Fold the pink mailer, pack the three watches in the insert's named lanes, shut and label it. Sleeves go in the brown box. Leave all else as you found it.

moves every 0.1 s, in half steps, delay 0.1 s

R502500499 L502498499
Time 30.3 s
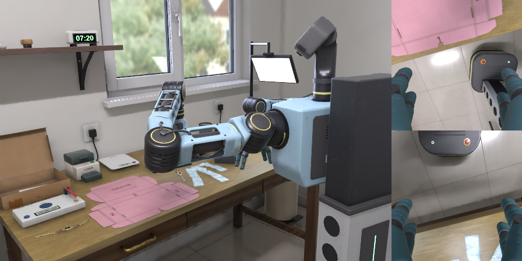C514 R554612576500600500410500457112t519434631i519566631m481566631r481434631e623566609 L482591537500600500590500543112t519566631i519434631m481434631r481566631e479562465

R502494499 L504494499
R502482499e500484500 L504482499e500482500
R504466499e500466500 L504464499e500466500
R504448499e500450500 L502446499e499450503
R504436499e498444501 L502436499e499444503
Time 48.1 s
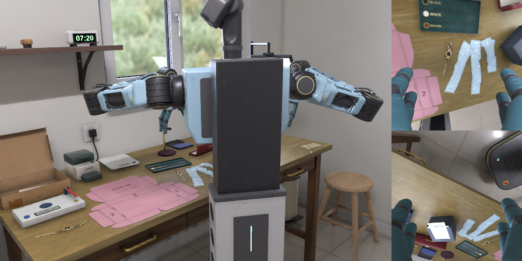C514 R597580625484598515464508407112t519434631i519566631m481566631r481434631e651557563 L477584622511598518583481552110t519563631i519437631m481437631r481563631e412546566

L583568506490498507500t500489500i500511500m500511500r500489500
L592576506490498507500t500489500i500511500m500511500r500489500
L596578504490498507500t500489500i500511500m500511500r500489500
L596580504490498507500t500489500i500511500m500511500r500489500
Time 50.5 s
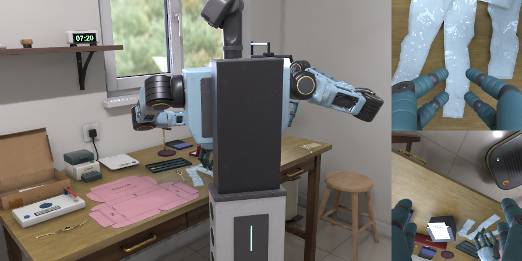C514 R597580625484597515464508407112t519434631i519566631m481566631r481434631e651557563 L514632626500600500577500563021t519519631i519481631m481481631r481518631e447568589

hold
L499502498
L499506498
L499510498
L499512498
L499514498
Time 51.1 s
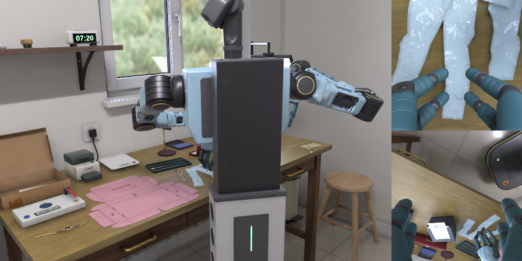C514 R597580625484597515464508407112t519434631i519566631m481566631r481434631e651557563 L514633626500600500577500563021t519519631i519481631m481481631r481518631e447568589

L499514498
L497514499
L497514499
L498514496
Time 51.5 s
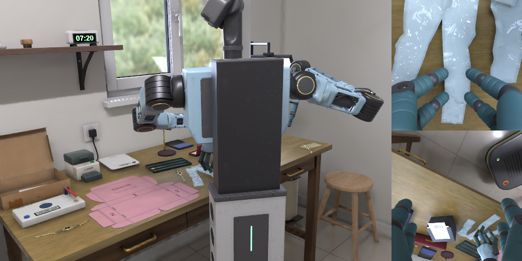C514 R597580625484597515464508407112t519434631i519566631m481566631r481434631e651557563 L514635626500600500577500563021t519519631i519481631m481481631r481518631e448569588

L498514496
L498514496
L499514498
L499516498
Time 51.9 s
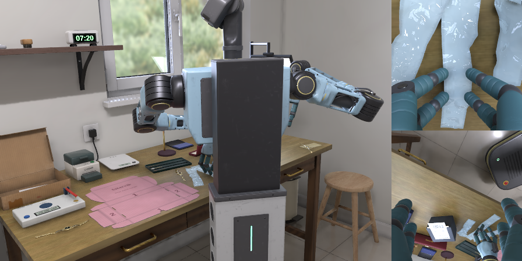C514 R597580625484597515464508407112t519434631i519566631m481566631r481434631e651557563 L514638625500600500577500563021t519519631i519481631m481481631r481518631e448570588

L497516499
L499498498
hold
hold
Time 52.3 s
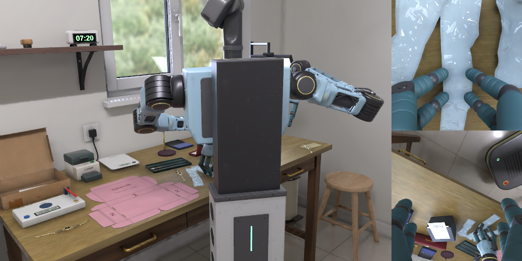C514 R597580625484597515464508407112t519434631i519566631m481566631r481434631e651557563 L514639625500600500578500563021t519519631i519481631m481481631r481518631e449570588

Lr500501500
hold
hold
L497500499
hold
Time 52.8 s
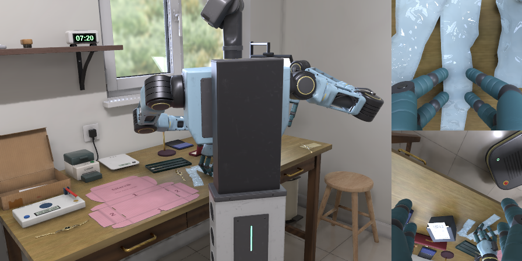C514 R597580625484597515464508407112t519434631i519566631m481566631r481434631e651557563 L514639626500600500577500563022t519519631i519481631m481481631r481519631e449570588

L497504499
hold
L497506497t500499500i500501500m500501500
Lt500495500i500505500m500505500r500496500
L497504499
Lt500495500
L499504498t500495500i500504500m500504500r500496500
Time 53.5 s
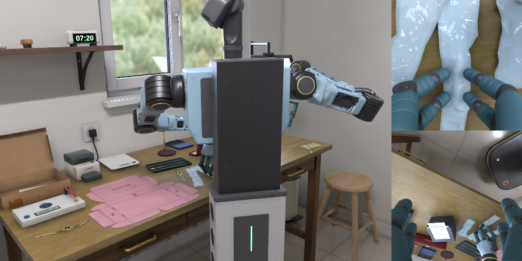C514 R597580625484597515464508407112t519434631i519566631m481566631r481434631e651557563 L514639626500600500578500563014t519515631i519485631m481485631r481516631e449570588

Lt500495500i500504500m500504500r500496500
Lt500495500i500504500m500504500r500496500
Lt500495500i500504500m500504500r500496500
Lt500495500i500504500m500504500r500496500
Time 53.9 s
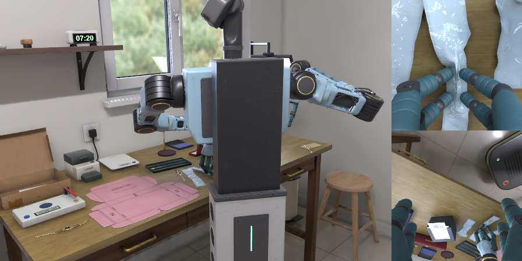C514 R597580625484597515464508407112t519434631i519566631m481566631r481434631e651557563 L514639626500600500578500563005t519510631i519488631m481488631r481512631e449570588

Lt500495500i500504500m500504500r500496500
Lt500495500i500504500m500499500r500496500
Lt500495500i500505500r500496500
Lt500494500r500496500
Lt500499499i500501499r500496500
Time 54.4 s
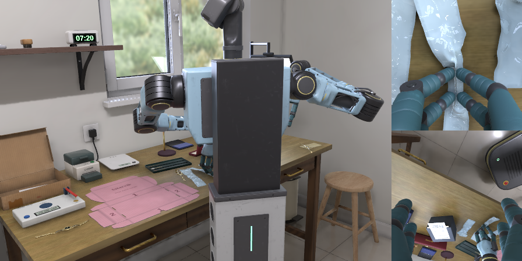C514 R597580625484597515464508407112t519434631i519566631m481566631r481434631e651557563 L514639626500600500578500563000t519506632i519490632m481489631r481507631e449570588

L497506497r500496500
L497504497r500495500
Lt500493497i500509496m500507497r500494497
Lt500487494i500518492m500516493r500487492
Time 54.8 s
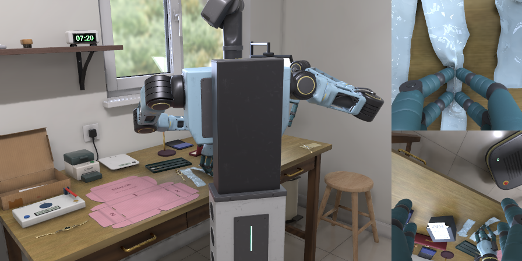C514 R597581625484597515464508407112t519434631i519566631m481566631r481434631e651557563 L514639626500600500578500563000t519506631i519490631m481488631r481504631e449570588

L497504497t500482491i500526486m500524487r500479486
Lt500481491m500524487
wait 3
L497490499t500482490
L497480497
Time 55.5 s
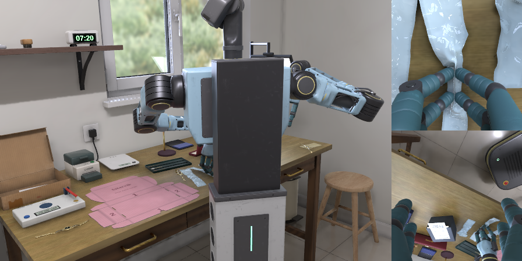C514 R597580625484597515464508407112t519434631i519566631m481566631r481434631e651557563 L514639626500600500578500563000t518505632i519489632m481489631r481504631e449570588

L499468498i500527485
L498460496
L501438497
L497414497
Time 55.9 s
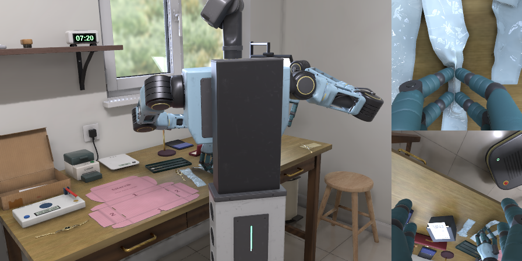C514 R597580625484597515464508407112t519434631i519566631m481566631r481434631e651557563 L514635626500600500577500563000t518505632i519489632m481489631r481504631e448569588

L478390499500498500500
L450380500502492499500
L410402504504480500500
L376434506507466501500
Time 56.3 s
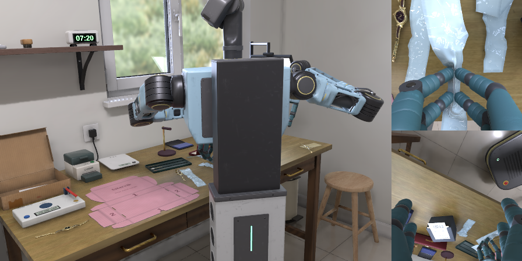C514 R597581625483597515464508407112t519434631i519566631m481566631r481434631e651557563 L509617626500600501576499565000t518505632i519489632m481489631r481504631e440561588

L353464507509456500500
L341482505511452500500
L337490505511452500500
L337492505511452500500
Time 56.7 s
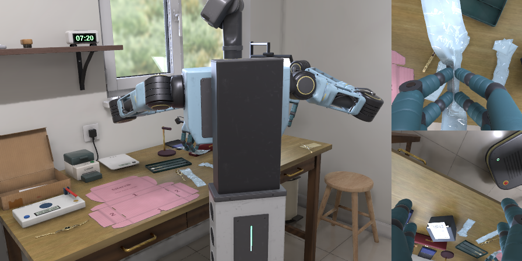C514 R597580625483597515464508407112t519434631i519566631m481566631r481434631e651557563 L490611627500600506561495579000t518505632i519489632m481489631r481504631e427558580

L337494505511452500500
L338494503511450500500
L339496495512450502500
L340498482512450502500
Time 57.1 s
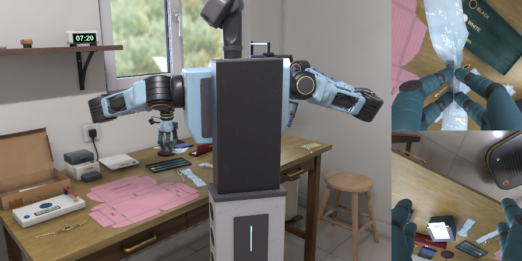C514 R597580625483597515464508407112t519434631i519566631m481566631r481434631e651557563 L463610629499599512538489592000t518505632i519489632m481489631r481504631e413554565

L342500468512452502500
L345502454512452502500
L348504446512452502500
L347506440512452502500
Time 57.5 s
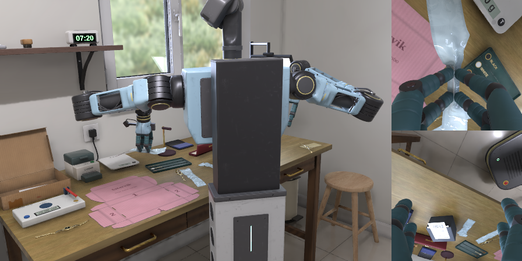C514 R597580625484597515464508407112t519434631i519566631m481566631r481434631e651557563 L438610625495598517511483598000t518505632i519489631m481489631r481504631e405548548

L349504439511452500500
L351504438511450500500
L351504438511450500500
L351506438512452502500
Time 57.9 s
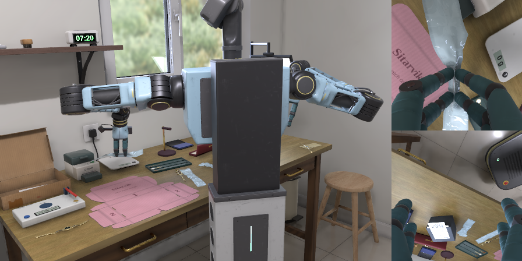C514 R597580625484597515464508407112t519434631i519566631m481566631r481434631e651557563 L413611616490597521484477596000t518505632i519489631m481489631r481504631e402539531

L351504438512452502500
L351504438512452502500
L351504438513450499500
L351504438512452502500e505490472
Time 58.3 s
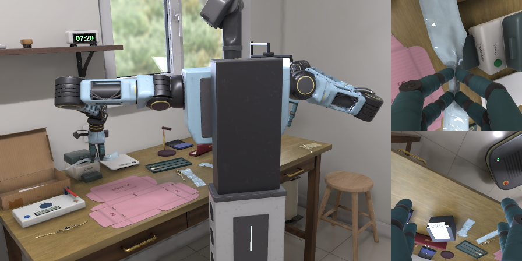C514 R597580625484597515464508407112t519434631i519566631m481566631r481434631e651557563 L389612606484596524459472587000t518505632i519490631m481489631r481504631e403532522

L351504438511458500500
L351504438509468500500
L351506438504480500500
L352508440
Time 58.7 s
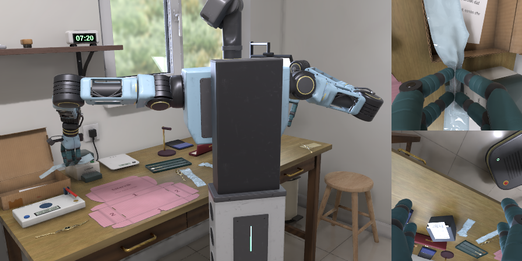C514 R597580625484597515464508407112t519434631i519566631m481566631r481434631e651557563 L364613596479594525439467572000t518505632i519490631m481489631r481504630e404531518

L355520443
L365536449
L394564465
L427588482
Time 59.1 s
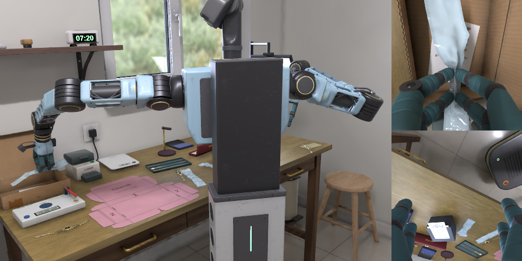C514 R597580625484597515464508407112t519434631i519566631m481566631r481434631e651557563 L337617586478594525436467569000t517505632i519490631m481489631r481504630e402538527

L459592496500500504500
L480580504
L493552505
hold
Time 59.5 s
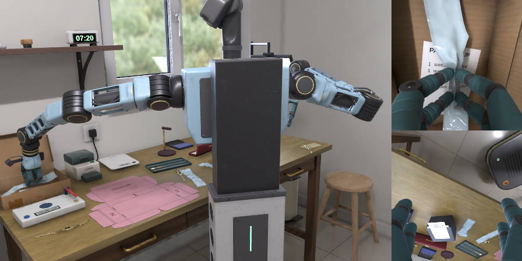C514 R597580625484598515464508407112t519434631i519566631m481566631r481434631e651557563 L330630585478594525436466569000t517505632i519490631m481489631r481504630e403547536

hold
hold
hold
hold
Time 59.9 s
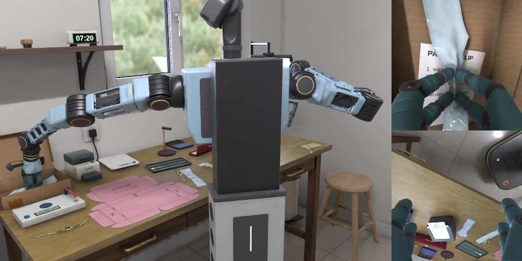C514 R597580625484598515464508407112t519434631i519566631m481566631r481434631e651557563 L329633586477594525437466569000t518505632i519490631m481489631r481504630e404550539

hold
hold
L504498500
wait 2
L503498501
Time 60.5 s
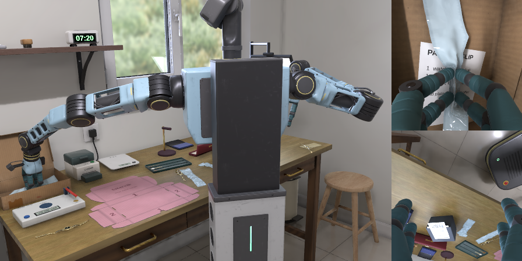C514 R597580625484598515464508407112t519434631i519566631m481566631r481434631e651557563 L330633586477594525437466569000t518505632i519490631m481489631r481504630e404549539

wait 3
Lt501485492i500524488m500521490r500482489
Lt501497496i500511494m500509495r500495495
Lt501510499i500496499m500496500r500510500
Lt501515500i500490500m500491501r500515501
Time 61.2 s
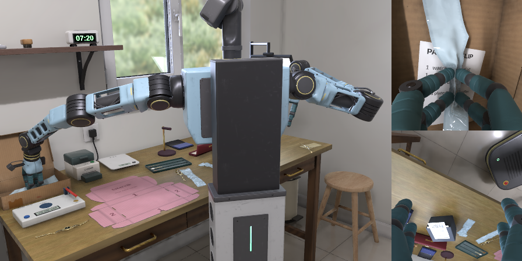C514 R597580625484598515464508407112t519434631i519566631m481566631r481434631e651557563 L330633586477594525437466569000t518506631i519491631m481490630r481505630e404549539

Lt501515501i500487501m500488502r500517502
Lt500509501i500491501m500492501r500511501
Lt500502500i500496500r500504500
hold
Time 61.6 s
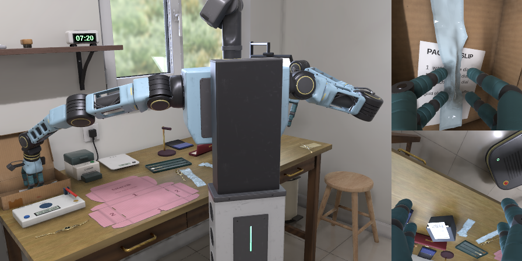C514 R597580625484598515464508407112t519434631i519566631m481566631r481434631e651557563 L330633586477594525437466569025t519520631i519480631m481480631r481521631e404549539

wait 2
L506462493
L509424490
L513394486
L520390487500502500500t500499500i500501500m500501500r500499500
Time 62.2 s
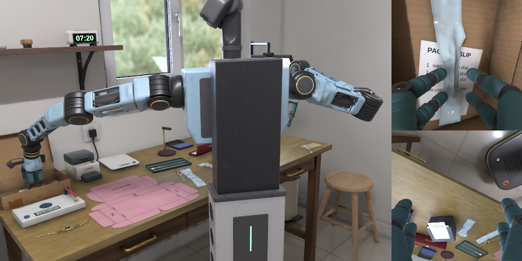C514 R597580625484598515464508407112t519434631i519566631m481566631r481434631e651557563 L330629586477594525437466569025t519520631i519479631m481480631r481520631e403546536

L546418502497518499500t500496498i500506498m500507498r500494498
L577454521494534501500t500499500i500501500m500501500r500499500
L611480541490548502500
L638492552487554501500
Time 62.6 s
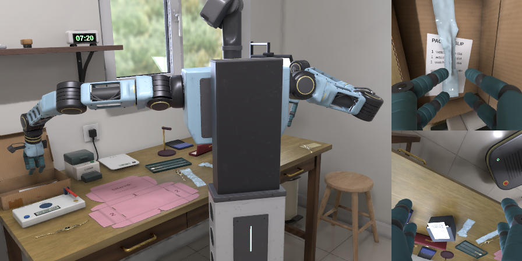C514 R597580625484598515464508407112t519434631i519566631m481566631r481434631e651557563 L336615586478594525442467574019t519518630i519482630m481483630r481517630e402536525

L654494558487556501500
L660496557489558500500
L662496558489558500500
L663498560489558500500
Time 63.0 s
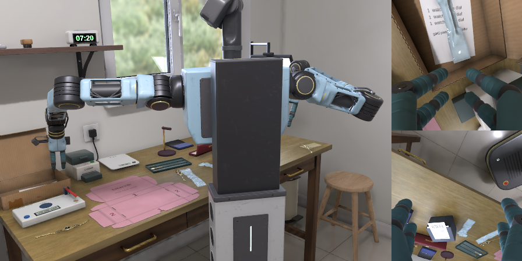C514 R597580625484598515464508407112t519434631i519566631m481566631r481434631e651557564 L362614596485596524471472592022t519519631i519481631m481481631r481519631e403531520

L664498562487558501500
L662498563487558501500
L662498563487558501500
L661496561489556500500
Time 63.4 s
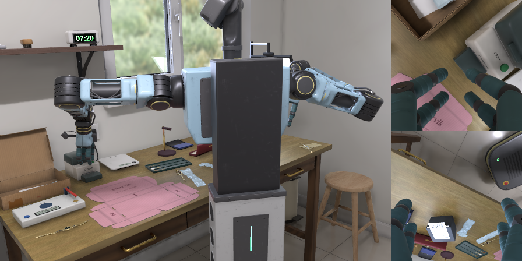C514 R597580625484598515464508407112t519434631i519566631m481566631r481434631e651557564 L385614605490597522499478598022t519519631i519481631m481481631r481519631e403533522

L661496561489556500500
L661496561489556500500e499548579
L659498560487556501500
L659496560487556501500
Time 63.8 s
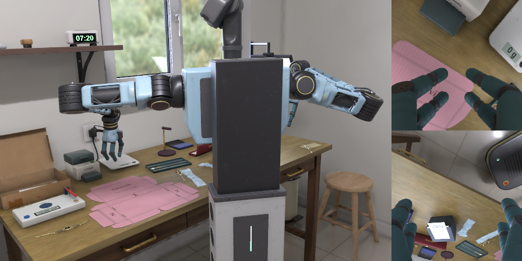C514 R597580625484598515464508407112t519434631i519566631m481566631r481434631e651557563 L411614615496598517529485594022t519519631i519481631m481481631r481519631e402540532

L661496559490558502500
L663498554490558502500
L665502538490556502500e542542613
L667508517487556501500
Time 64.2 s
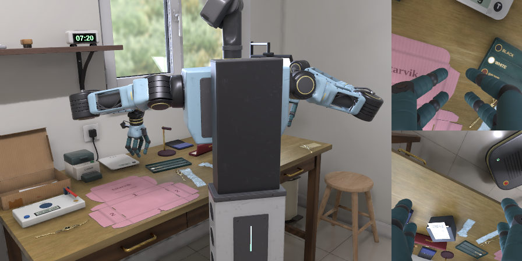C514 R597580625484598515464508407112t519434631i519566631m481566631r481434631e651557563 L437613625499599511558491581022t519519631i519481631m481481631r481519631e405548550

L665512490489556500500
L662518467489556500500
L660524451490554502500
L654530442490550502500
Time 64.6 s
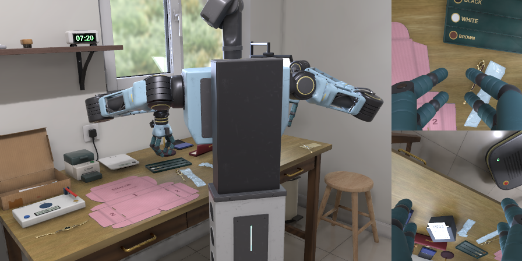C514 R597580625484598515464508407112t519434631i519566631m481566631r481434631e651557563 L464615625500600505581497559022t519519631i519481631m481481631r481519631e413554565

L639542444494536501500
L618556451
L581564465
L549562477499502498500
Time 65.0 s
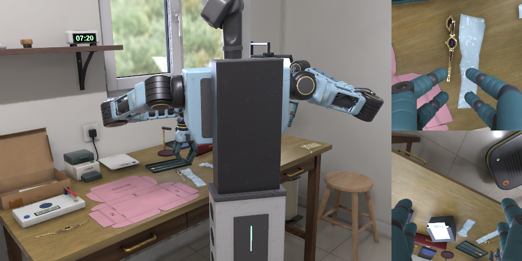C514 R597580625484598515464508407112t519434631i519566631m481566631r481434631e651557563 L490623616499600500592501539022t519519631i519481631m481481631r481519631e426563577

L520544487
L508524492
hold
hold
